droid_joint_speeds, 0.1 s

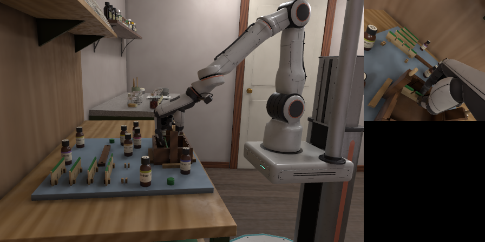R joints -13 -5 136 -69 23 65, 553 50 82, 8 -14 -99, 99 -9 9, 0, tips 22 53 177, 24 78 178, 9 64 89, -14 61 79, -31 59 72. Torso joints 484. Base. Camera 626 1004 365, -13 -97 -21, -99 13 2

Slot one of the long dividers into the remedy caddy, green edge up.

[0.02, -0.15, -0.10, 0.54, 0.14, -0.66, 0.94, 0.000, 0.000, 0.000, 0.000, 0.000, 0.000, 0.000, 0.000, 0.000, 0.000, -0.010, 0.020, -0.010, 0.000, 0.000, 0.000, 0.000, 0.000, 0.00]
